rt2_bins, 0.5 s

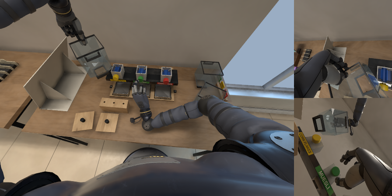R 507 -33 911, 97 -24 1, 11 49 87, 46, tips 15 16 124, 24 77 125, 7 78 125, -10 40 66, -22 39 59. L 660 207 1104, -19 -9 -98, -87 -44 21, 0, tips 15 -38 124, 26 -50 124, 6 -51 125, -10 -42 56, -22 -42 51. Base. Camera 118 -11 1405, 52 -8 -85, -16 -99 0

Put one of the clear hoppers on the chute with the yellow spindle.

0 128 128 128 128 128 128 133 128 128 128 128 128 128 128 128 128 128 128 128 128 128 128 143 76 136 127 129 56 254 128 128 128 128 128 128 128 128 128 128 128 128 128 128 128 128 128 128
